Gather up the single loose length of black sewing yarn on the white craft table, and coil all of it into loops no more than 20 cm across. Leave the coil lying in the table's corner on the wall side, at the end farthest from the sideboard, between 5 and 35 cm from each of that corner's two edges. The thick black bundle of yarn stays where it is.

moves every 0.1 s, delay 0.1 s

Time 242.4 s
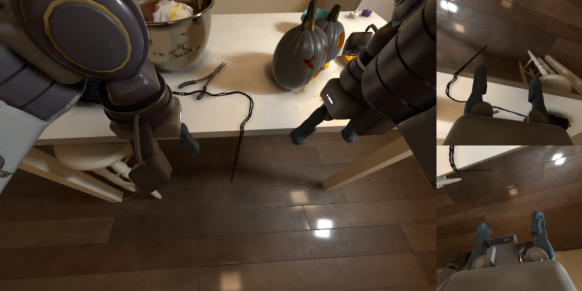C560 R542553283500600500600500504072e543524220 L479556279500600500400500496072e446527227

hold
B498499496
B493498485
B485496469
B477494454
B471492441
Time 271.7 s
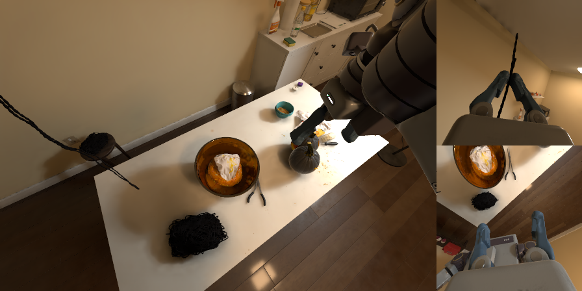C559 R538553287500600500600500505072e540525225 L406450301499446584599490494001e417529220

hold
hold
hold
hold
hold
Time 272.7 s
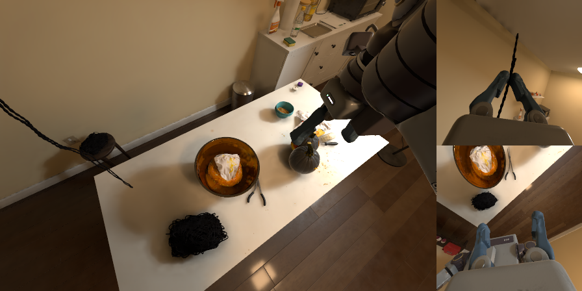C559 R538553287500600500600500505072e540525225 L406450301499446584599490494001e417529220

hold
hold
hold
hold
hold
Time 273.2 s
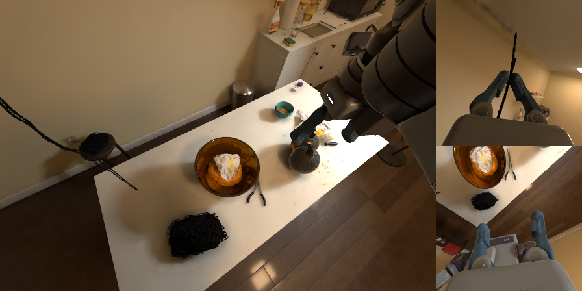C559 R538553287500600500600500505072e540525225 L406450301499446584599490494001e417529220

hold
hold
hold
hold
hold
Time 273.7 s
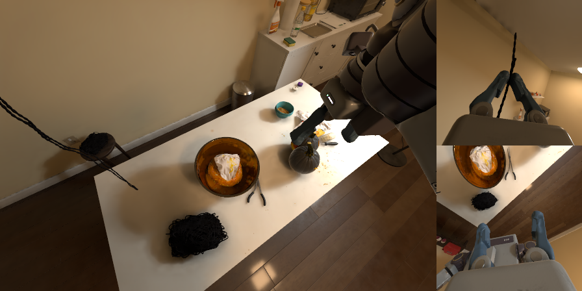C559 R538553287500600500600500505072e540525225 L406450301499446584599490494001e417529220

hold
hold
hold
hold
hold
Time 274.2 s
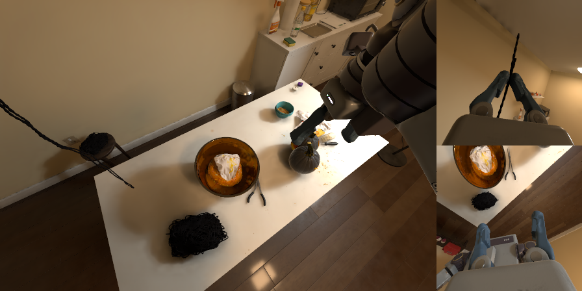C559 R538553287500600500600500505072e540525225 L406450301499446584599490494001e417529220

hold
L507509501498499500500
L516519502496498499500
L529534503492497498500e478505475
L540546502490497498500e475508479
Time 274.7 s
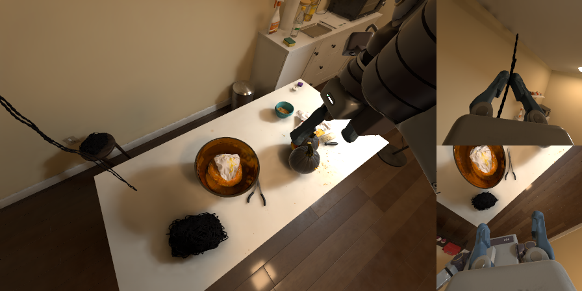C559 R538553287500600500600500505072e540525224 L408452301498447585599490495001e415529218

L547554502488496498500e478509486
L546554499488496499500e483509494
L526544495489497499500e484510498
L500532489490498499500e480513498
L471525484490500499500e473520498
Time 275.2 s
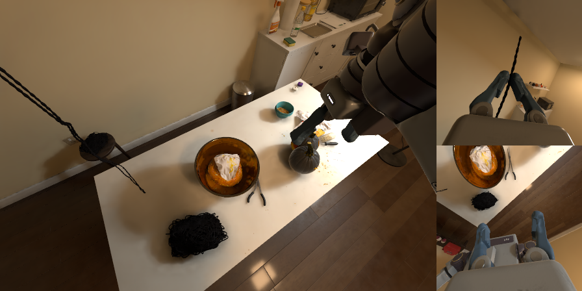C559 R538553287500600500600500505072e540525225 L423470302493459591599486502001e406533212

L453524482490501499500e468525498
L443527485488501499500e469528501
L442528490488501499500e474526504
L445530497487501499500e481522507
L450530503487501499500e487517508
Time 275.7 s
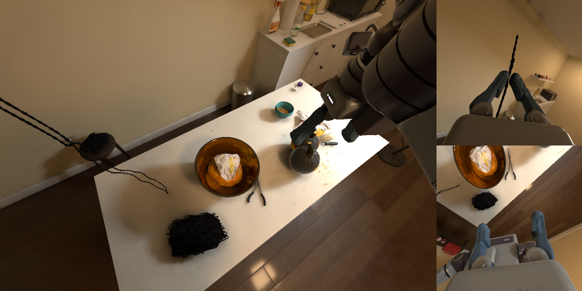C559 R538553287500600500600500505072e540525225 L408480296492472596599486504001e395542212

L456531507486501499500e492511509
L462532511486500499500
L467533513485500499500
L471534515485500499500
L475534517485499499500
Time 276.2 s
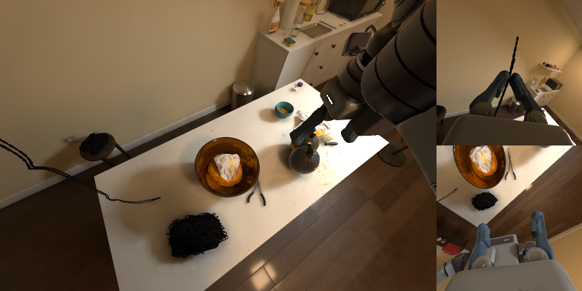C558 R541556287500600500600500506072e544527225 L394495297492490599599486506001e395549214

L480535520485499499500
L486536523484499499500
L491537525483498499500
L498537528483498499500
L504538530482497498500
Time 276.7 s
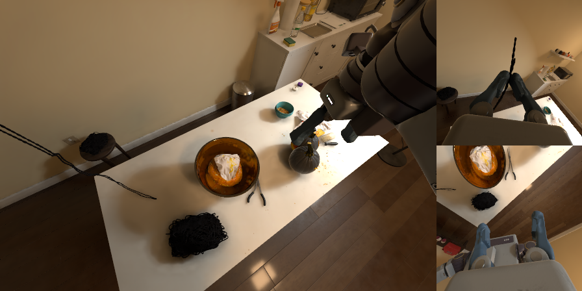C558 R541556287500600500600500506072e544527225 L386508305492510599599486510001e398547218

L511538532482497498500
L518539533481497498500
L526539532481497499500
L534540530480497499500e548486533
L539539526478496498500e558487533
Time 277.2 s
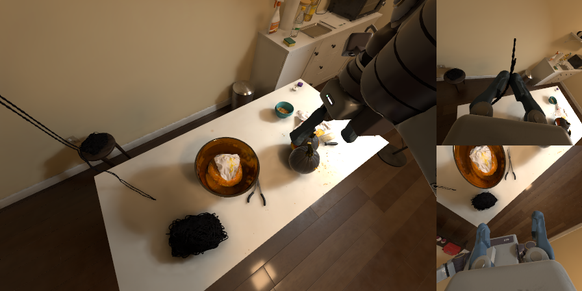C558 R541556287500600500600500506072e544527225 L390523318489534593598487516001e408542228

L543539521477495498500e567492536
L545537513476494498500e566498533
L547536506474494497500
L546537498472494496500
L544540490470493495500
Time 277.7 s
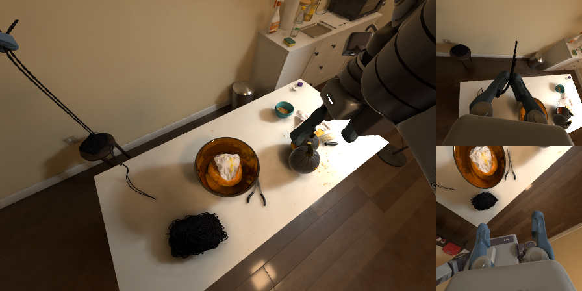C559 R538553287500600500600500505072e540525225 L404536327486561578596490524001e428537241

L539542482469493495500
L535541476470494495500
L530540471472495495500
L524539466474497495500
L517538463478500495500
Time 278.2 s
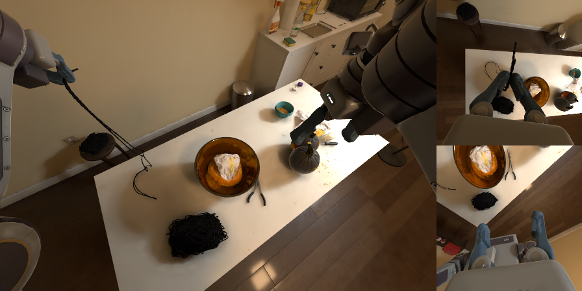C559 R538553287500600500600500505072e540525225 L420551321486586548594496535001e441538245

L511537461481503495500e494483480
L503535460484506496500e480478471
L497534459486508498500e470478466
L490532461488511499500e465482467
L485531465490513500500e465489472
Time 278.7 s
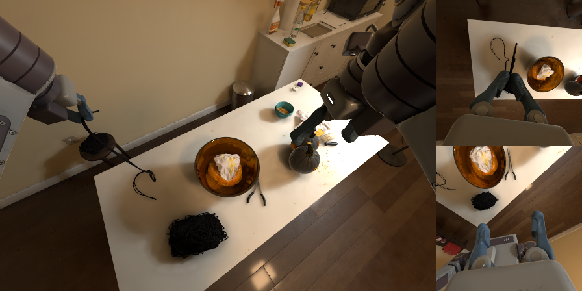C559 R538553287500600500600500505072e540525225 L423565307491596526594500533001e438532237

L480530472491514500500
L477529477491515500500
L475529484492517500500
L475528489492518500500
L481521494
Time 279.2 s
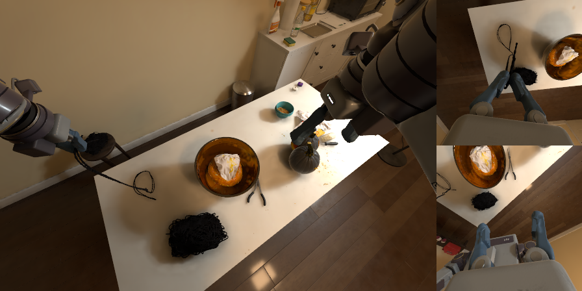C559 R538553287500600500600500505072e540525225 L416577296495599515599503515001e426530229

L489513497497508500500
hold
hold
hold
hold
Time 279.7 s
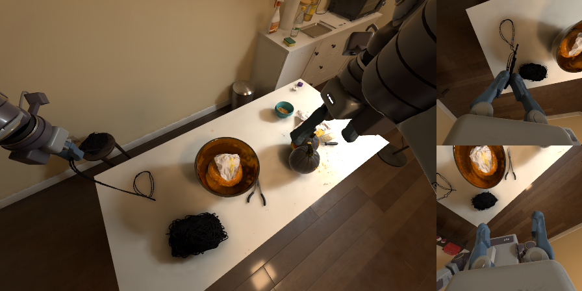C559 R538553287500600500600500505072e540525225 L411582294496599511600503503001e422531229

hold
hold
hold
hold
hold
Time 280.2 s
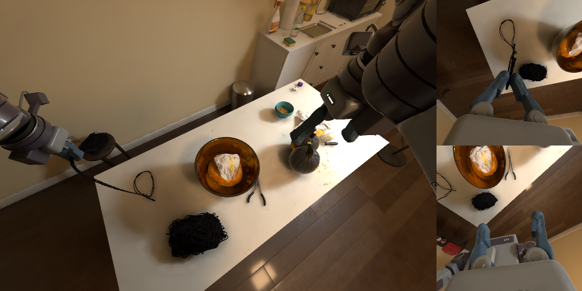C559 R538553287500600500600500505072e540525225 L411582294496599511600503503001e422531229

hold
hold
hold
hold
L493510502498507500500
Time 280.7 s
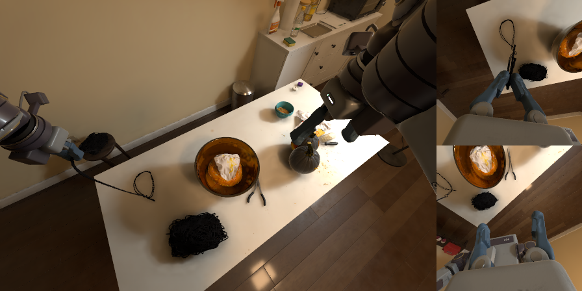C559 R538553287500600500600500505072e540525225 L411582294496599511600503503001e422531229

L485520504496515500500
L479530508495522500500
L477535511496525501500
L477540515498528501500
L476544517500530502500
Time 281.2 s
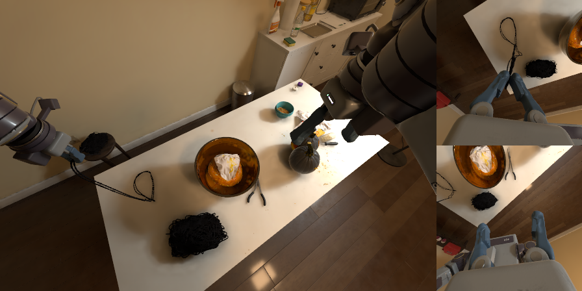C559 R538553287500600500600500505072e540525225 L406590296498600507599503484001e420534233

L473549521502532503500
L471552525505534505500
L471555533508536507500
L473557540510538509500
L480558549511540510500
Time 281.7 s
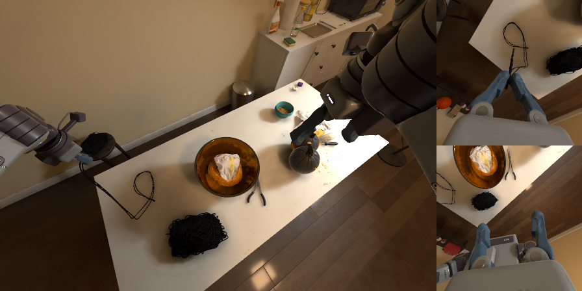C559 R538553287500600500600500505072e540525225 L396608305497599510583508445001e414542240

L489557555511541512500
L502554558509543512500
L516551557506545513500
L531547550503548514500
L542544542500550514500
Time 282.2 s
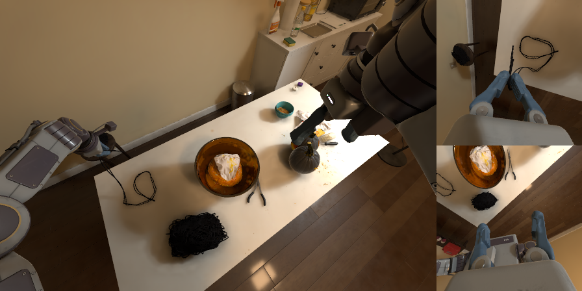C559 R538553287500600500600500505072e540525225 L392630325492597524539525411001e415559254

L551542531499551514500
L556540521497552514500
L557538509497554515500
L557536498496555515500
L553534486496556515500
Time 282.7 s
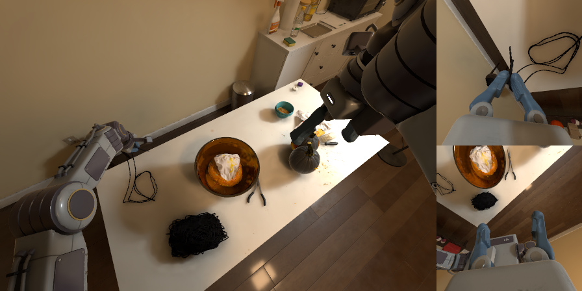C559 R538553287500600500600500505072e540525225 L411646337491596527470523407001e427572263

L547533476495557516500
L539532468495558516500
L531531461494559516500
L522530456494559516500
L513530453494559516500
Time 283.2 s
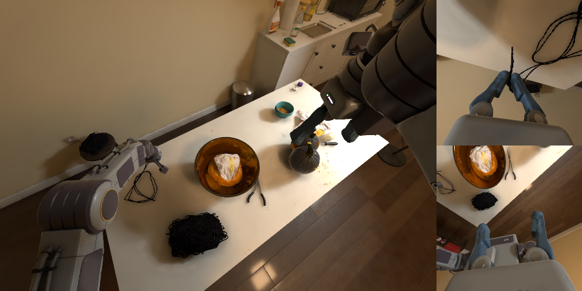C559 R538553287500600500600500505072e540525225 L428659328491596528411505455001e439569264

L504529452494560516500
L496528453493560516500
L487527456493561517500e511506501
L480526460493562517500
L473526467494562517500
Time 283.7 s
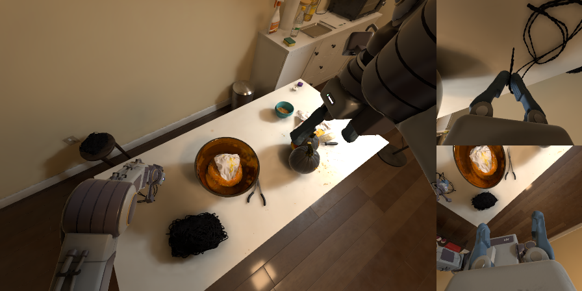C559 R538553287500600500600500505072e540525225 L430671310492596527407483534001e449568263

L467526475493562516500
L464525485493562516500
L463524495493563516500
L466523502494564516500
L470522507494564516500
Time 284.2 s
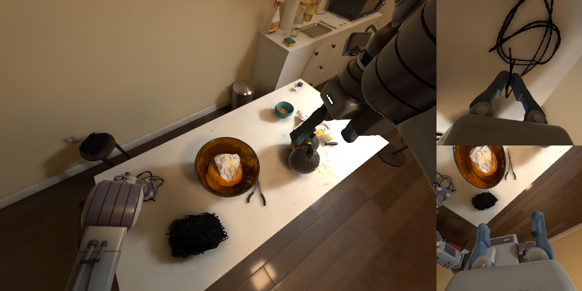C559 R538553287500600500600500505072e540525224 L418681301492597525469474591001e447577265

L475520509494564515500
L478517510494564515500
L481514511495564515500
L483513511495564515500
L485512512495564515500
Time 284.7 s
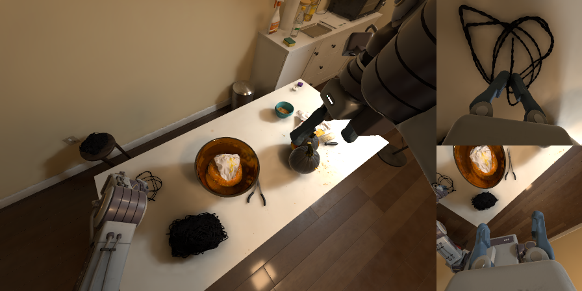C559 R538553287500600500600500505072e540525224 L408688304493597523554484583001e443591266

L487511513495564515500
L489509515495564515500
L492508516495563514500
L495506516496558513500
L497505514496550511500e486523491
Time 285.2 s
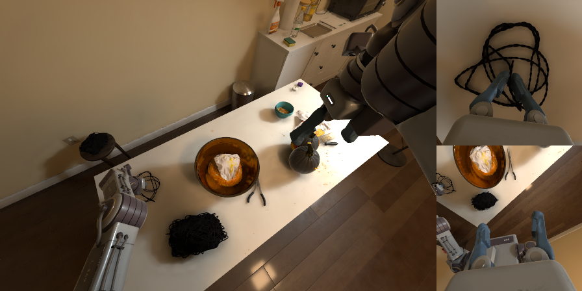C559 R538553287500600500600500505072e540525224 L403692310493597522599504513001e438602264

L499503511497540509500e489520493
L501503508498530506500e491516493
L501502504499519504500
hold
L500500501
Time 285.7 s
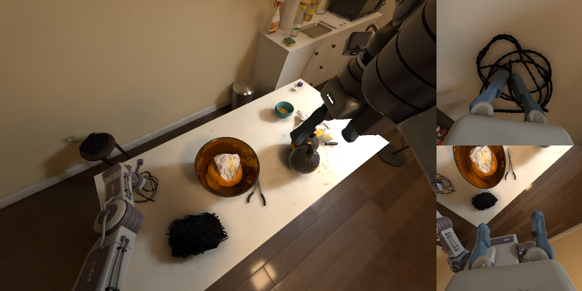C559 R538553287500600500600500505072e540525225 L402693314493597522590515460001e433609262

hold
hold
hold
hold
hold
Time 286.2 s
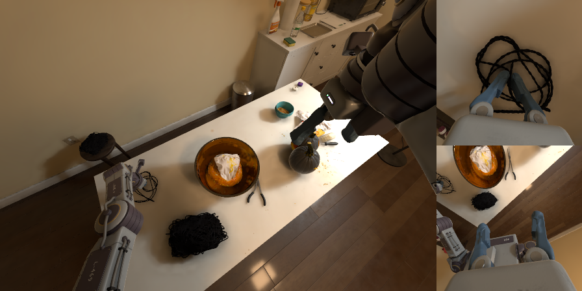C559 R538553287500600500600500505072e540525225 L402694314493597522589516457001e433610261

hold
hold
hold
hold
hold
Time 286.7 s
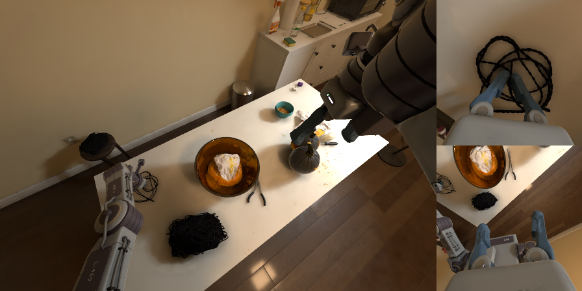C559 R538553287500600500600500505072e540525225 L402694314493597522589516457001e433610261

hold
hold
hold
hold
hold
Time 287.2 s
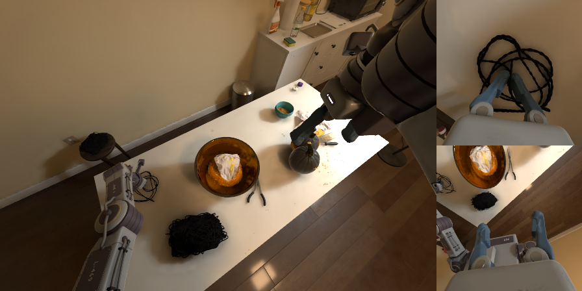C559 R538553287500600500600500505072e540525225 L402694314493597522589516457001e433610261

hold
hold
hold
hold
hold
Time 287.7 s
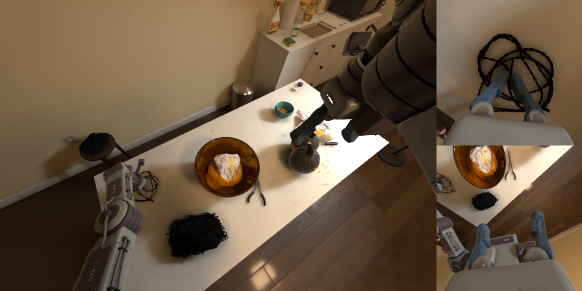C559 R538553287500600500600500505072e540525225 L402694314493597522589516457001e433610261

hold
hold
hold
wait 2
L500500500500500500521
hold
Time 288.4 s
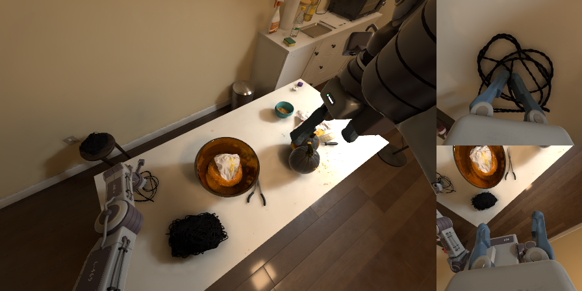C559 R538553287500600500600500505072e540525225 L402694314493597522589516457001e433610261

hold
hold
hold
hold
hold
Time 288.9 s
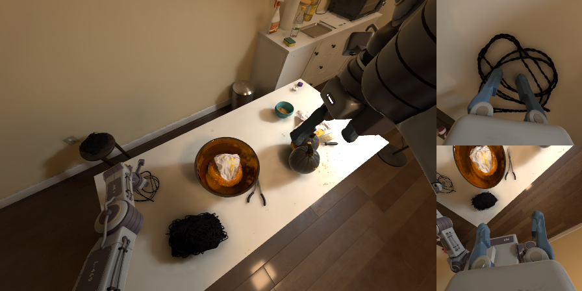C559 R538553287500600500600500505072e540525225 L402694314493597522589516457022e433610261

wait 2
L500497500
L500492500
L500484500500498499500
L499476499500496499500e514490505
L498467497500493498500
L497461495501487498540
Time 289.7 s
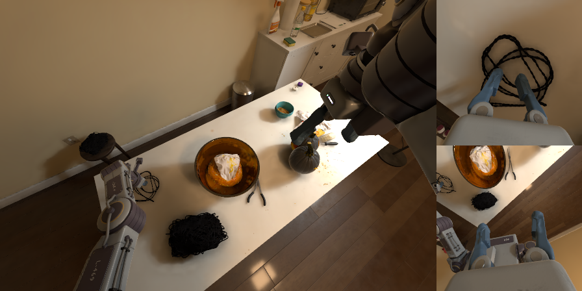C559 R538553287500600500600500505072e540525225 L402689314493597522590516459022e436607262

L494456491501477496540
L491454487502466494540
L488453482502454491540
L486455478503445490538
L486456475503440489500
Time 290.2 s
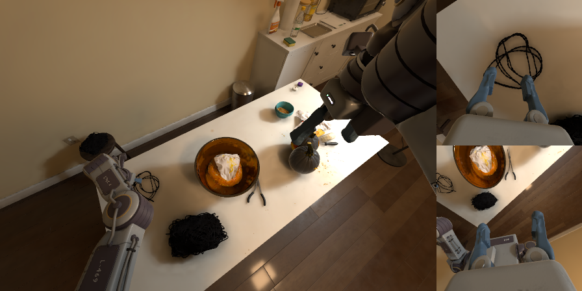C559 R538553287500600500600500505072e540525225 L399671310491597522599510496047e444598265

L485458474503437488500
L484458474504436488500
L484458474504435487500e494455499
L484458474504434488500e492449496
L485458473503434487500e489448493
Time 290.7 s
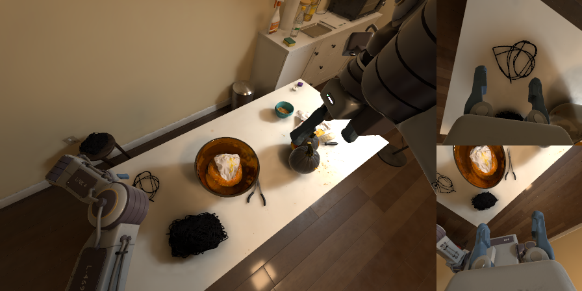C559 R538553287500600500600500505072e540525225 L393655300489597520569493572072e446584266

L485459473503435487500
L486459474503436487500
L486462476503441488500
L488467479502448490500
L491475484502460492500
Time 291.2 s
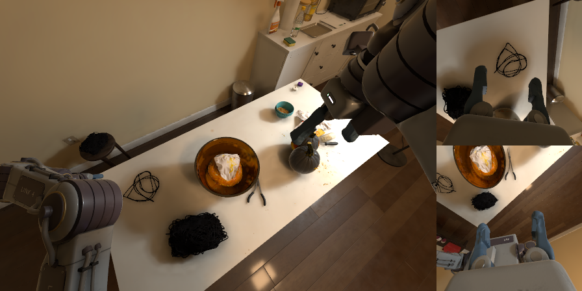C559 R538553287500600500600500505072e540525225 L387639290490598516490483598072e442566263

L494483489501472495500
L496491494
L498496497
hold
hold
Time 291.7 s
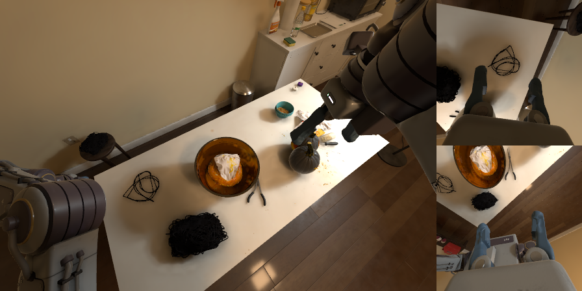C559 R538553287500600500600500505072e540525225 L385633287491599515460483590072e439559260

hold
hold
hold
hold
hold
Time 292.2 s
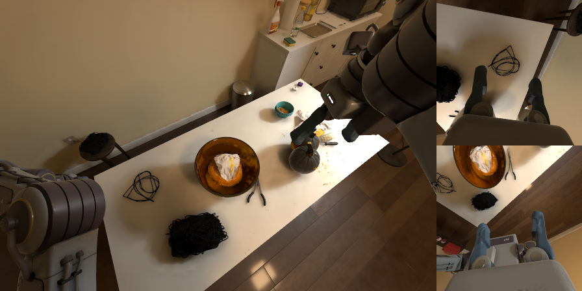C559 R538553287500600500600500505072e540525225 L385633287491599515460483590072e439559260

hold
hold
hold
hold
hold
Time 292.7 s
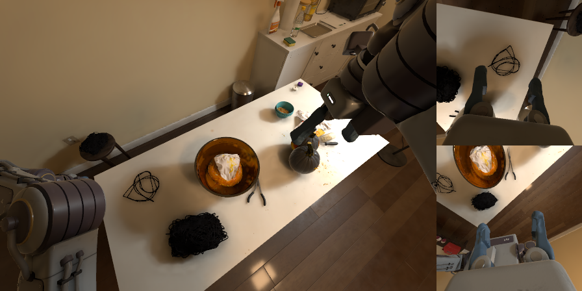C559 R538553287500600500600500505072e540525225 L385633287491599515460483590072e439559260

done
